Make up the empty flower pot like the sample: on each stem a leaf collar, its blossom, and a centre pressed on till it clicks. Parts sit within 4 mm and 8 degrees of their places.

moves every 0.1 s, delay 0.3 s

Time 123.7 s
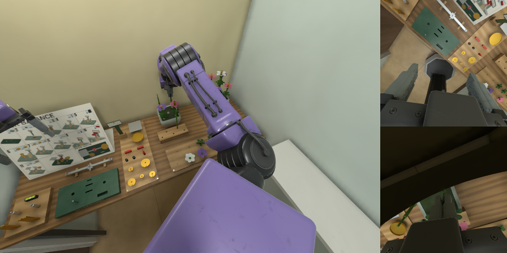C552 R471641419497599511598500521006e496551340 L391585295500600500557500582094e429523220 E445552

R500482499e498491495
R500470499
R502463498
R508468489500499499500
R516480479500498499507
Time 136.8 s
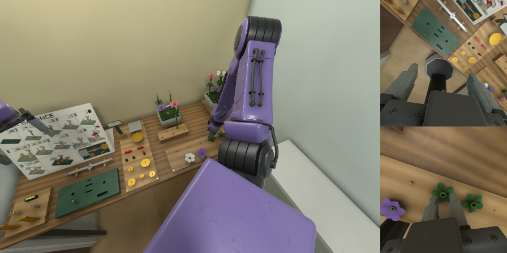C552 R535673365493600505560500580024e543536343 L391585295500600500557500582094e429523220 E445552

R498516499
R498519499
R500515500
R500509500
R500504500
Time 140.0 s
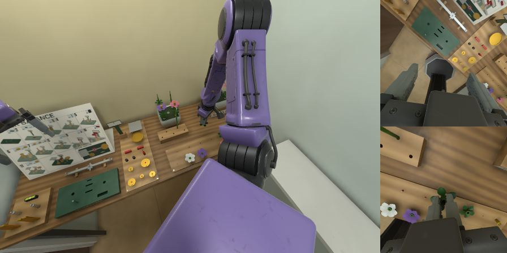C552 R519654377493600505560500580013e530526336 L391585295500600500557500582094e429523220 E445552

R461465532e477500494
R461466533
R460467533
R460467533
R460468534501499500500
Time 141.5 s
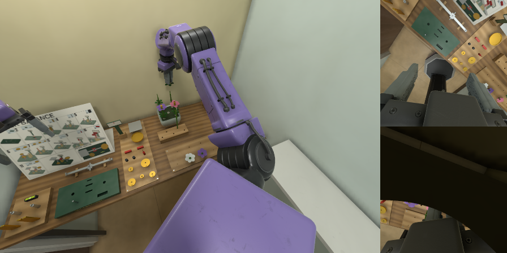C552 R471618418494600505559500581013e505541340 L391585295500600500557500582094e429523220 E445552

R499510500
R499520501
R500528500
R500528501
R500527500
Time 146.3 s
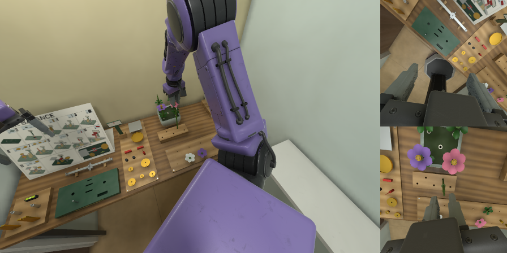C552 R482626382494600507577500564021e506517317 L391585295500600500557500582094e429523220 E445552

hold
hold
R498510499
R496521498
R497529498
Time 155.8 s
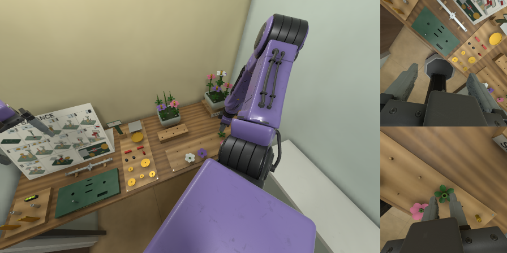C552 R550669373491600503535500594024e555536340 L391585295500600500557500582094e429523220 E445552

hold
hold
R500508499
R499515499
R499518498
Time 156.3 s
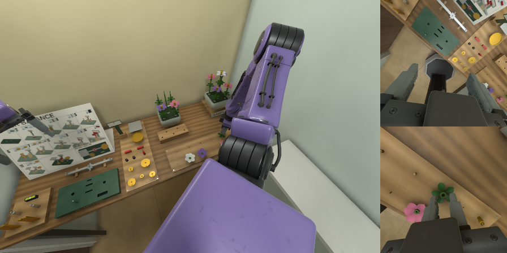C552 R552673372492600503534500594024e557539342 L391585295500600500557500582094e429523220 E445552

R499515499
R500509500
R499505500
hold
R500500499
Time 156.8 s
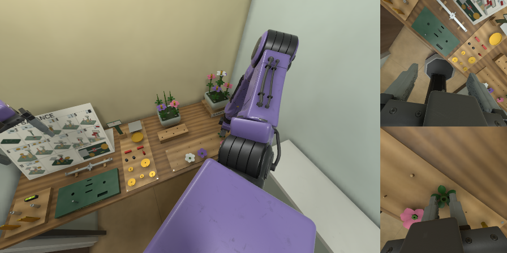C552 R552679372492600503534500594024e557544344 L391585295500600500557500582094e429523220 E445552

hold
R500500500500500500484
R500500500
hold
hold
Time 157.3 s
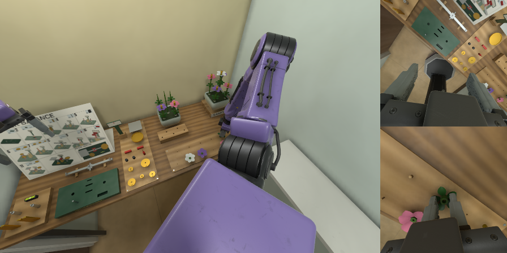C552 R552680372492600503534500594024e557545344 L391585295500600500557500582094e429523220 E445552

hold
R500500500500500500495
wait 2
R500491499
R499482500
R494473502
R486468505
R475462509500500500500
R465459514
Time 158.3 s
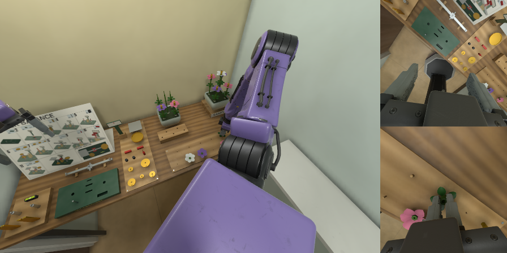C552 R552677372492600503534500594013e557542343 L391585295500600500557500582094e429523220 E445552

R458459516
R456460516e465476488
R455462517500501500500
R455462518
R455463518
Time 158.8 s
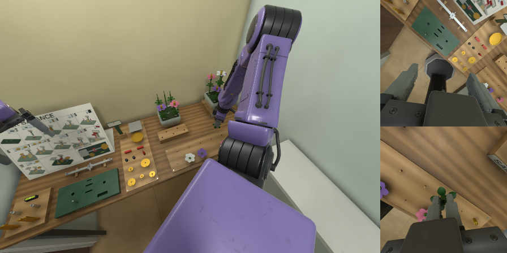C552 R539659377492600503535500594013e546529338 L391585295500600500557500582094e429523220 E445552

R454463518500501501500
R454464517
R453464518
R453465518
R453465519
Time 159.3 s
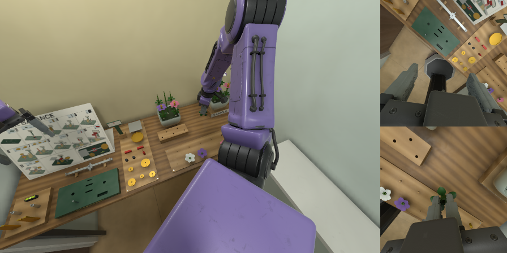C552 R518641385492600504536499593013e531521332 L391585295500600500557500582094e429523220 E445552

R452466519500501500500
R452466519
R451467519
R451468519
R451471519500501501500
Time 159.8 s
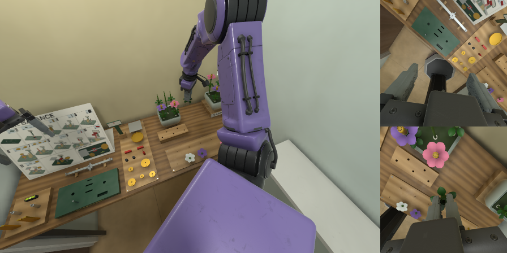C552 R498626393492600503537500593013e520519328 L391585295500600500557500582094e429523220 E445552

R453475518
R461485515
R472494511
R485500506
hold
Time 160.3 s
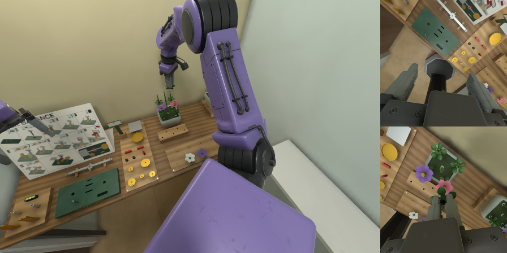C552 R475611402492600503538500593013e510524330 L391585295500600500557500582094e429523220 E445552

hold
hold
hold
R498510502
R497521505
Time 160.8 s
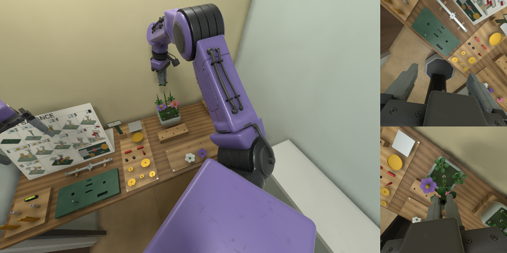C552 R465609405492600503538500592013e506529332 L391585295500600500557500582094e429523220 E445552

R498528504
R499529502
R500527500
R501524499
R501519499e494508502
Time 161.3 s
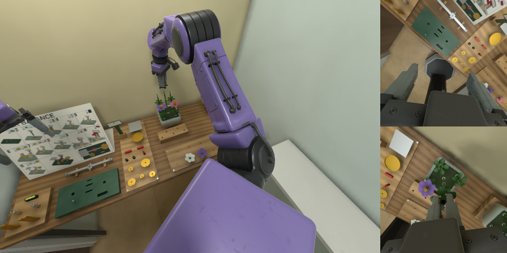C552 R464615406492600503538500592013e505532334 L391585295500600500557500582094e429523220 E445552

R500515499
R499509500
hold
hold
hold
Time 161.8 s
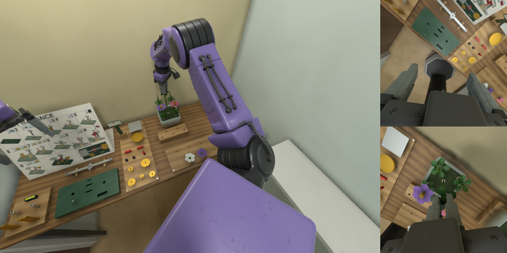C552 R464625406492600503538500593013e502536336 L391585295500600500557500582094e429523220 E445552

R502511498
R503521496
R503527496
R502524498
R501518499
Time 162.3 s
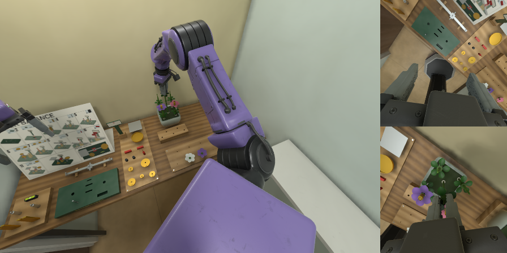C552 R464627406492600504538500592013e502536336 L391585295500600500557500582094e429523220 E445552

R500511499
hold
hold
hold
R500500500500500500510
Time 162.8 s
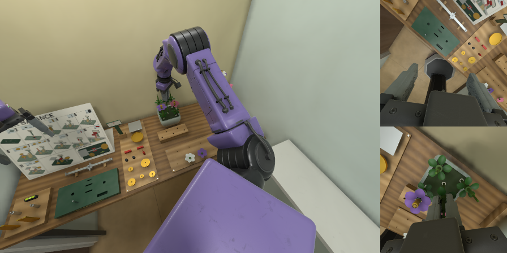C552 R465638405492600503538500592013e501540338 L391585295500600500557500582094e429523220 E445552

R500500500500500500508
hold
hold
R500498500
R500491500
R500480500
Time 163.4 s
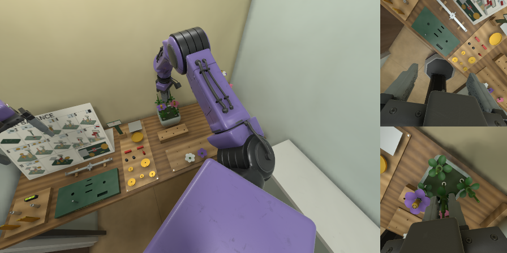C552 R465638405492600504538500592021e501540338 L391585295500600500557500582094e429523220 E445552

R500465500
R501455499
R506459495
R514473491499500499540
R528493483499499499540
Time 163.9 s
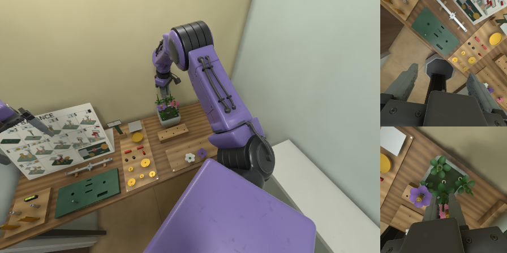C552 R465629405491600504538500592021e502537336 L391585295500600500557500582094e429523220 E445552

R541508476500498500527
R549518471500498500500e523475487
R552521469500498500500e523480489
R551523469499498500500
R550525469499498499500
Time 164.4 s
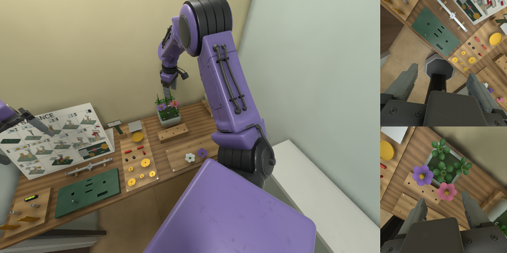C552 R477622398492600504537500593068e509526331 L391585295500600500557500582094e429523220 E445552

R549527470499498499500
R549528470500497499500
R549528470500497500500
R549528470500497500500
R549529471
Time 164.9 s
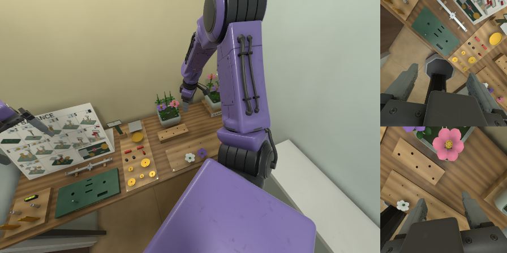C552 R501634384492600503534500594068e521518328 L391585295500600500557500582094e429523220 E445552

R548530471500498499500
R548531471500497499500
R547531471
R547532471500498500500
R547533472500498500500
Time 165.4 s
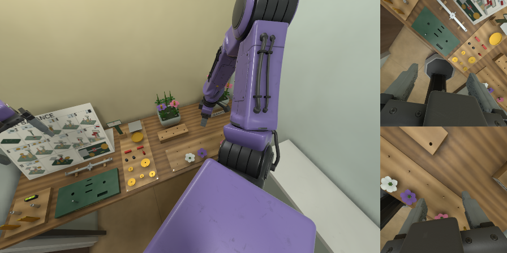C552 R524648370491600503529500596068e535519330 L391585295500600500557500582094e429523220 E445552

R545535473500498499500
R542535475500498499500
R532531480
R521524487
R510514494
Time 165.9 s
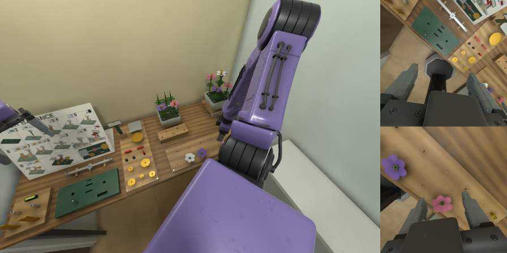C552 R546664357491600502525500597068e552527334 L391585295500600500557500582094e429523220 E445552

hold
hold
hold
hold
R499508500500501500500
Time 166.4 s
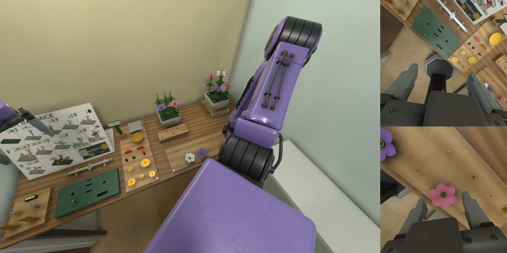C552 R553673353491600502525500597068e561535337 L391585295500600500557500582094e429523220 E445552

R499516500
R499520499500501500500
R500517499
R500511500
R500505500
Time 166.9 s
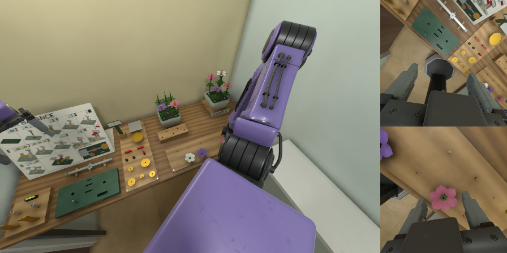C552 R553676353492600502526500597068e561537339 L391585295500600500557500582094e429523220 E445552

hold
hold
hold
R500500500500500500480
hold
hold
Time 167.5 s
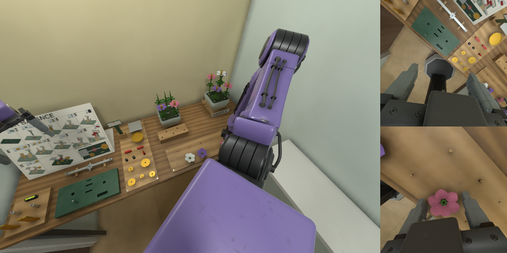C552 R553680353492600502526500597068e561542341 L391585295500600500557500582094e429523220 E445552

hold
hold
R500500500500500500494
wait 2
R500492500
R499483500
R493474503
R487469507
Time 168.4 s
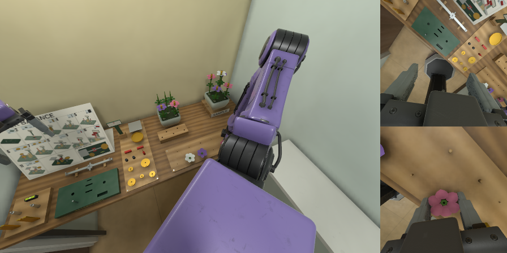C552 R553680353492600502526500597053e561542341 L391585295500600500557500582094e429523220 E445552

R475465514500499500500
R466463520500498500500
R459464523500497500500
R457465525500497500500
R456466525500497501500e467481488
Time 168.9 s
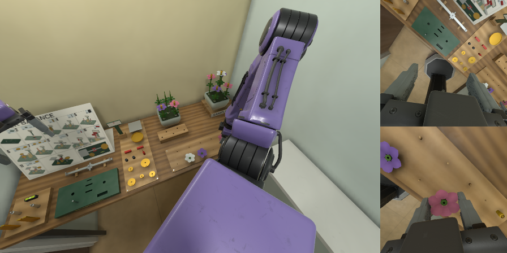C552 R548668356492600503526499597053e556531337 L391585295500600500557500582094e429523220 E445552

R456467525500497501500
R455468526500496501500
R455468526500496500500
R455468527500496500500
R455469526500497501500
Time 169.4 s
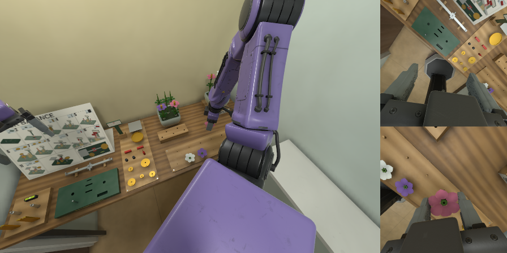C552 R526650368492600503521499598053e539520331 L391585295500600500557500582094e429523220 E445552

R454470527500497501500
R454471527500496501500
R454471527500496500500
R454472527500496500500
R453473527500496500500
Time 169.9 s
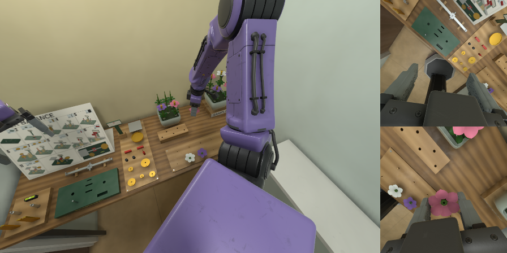C552 R505635381492600502515499599053e527517327 L391585295500600500557500582094e429523220 E445552

R453473527500497501500
R452474528500497501500
R452475528501497501500
R452477528501497500500
R451480528501497500500
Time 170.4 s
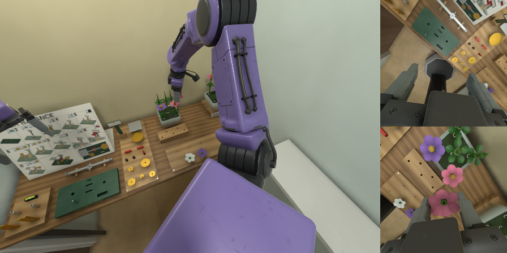C552 R485623392492600501509500600053e518520329 L391585295500600500557500582094e429523220 E445552

R451485528500497500500
R454491527
R467501521501499501500
R480509513
R491509506
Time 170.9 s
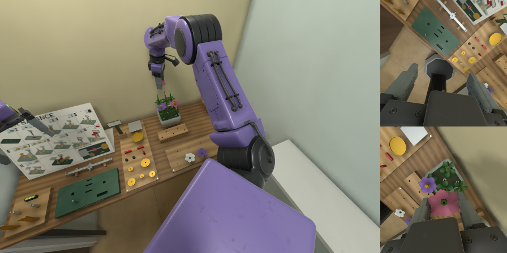C552 R462613405492600500504500600053e506533336 L391585295500600500557500582094e429523220 E445552

hold
hold
hold
hold
R500511500
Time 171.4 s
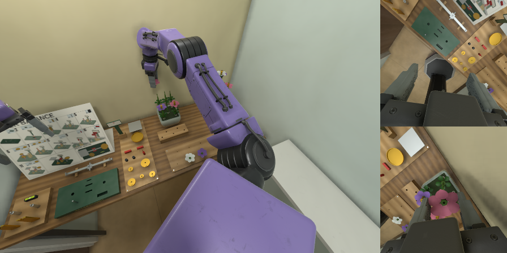C552 R452615411492600501503499600053e500545340 L391585295500600500557500582094e429523220 E445552

R500522499
R501529498
R500528499
R500523500
R500518500
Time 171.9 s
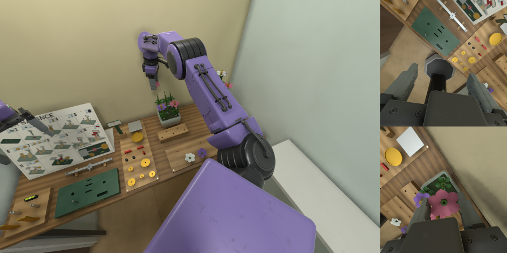C552 R452620411492600501503499600053e499546340 L391585295500600500557500582094e429523220 E445552

R500512499
R500508499
hold
hold
R500500500
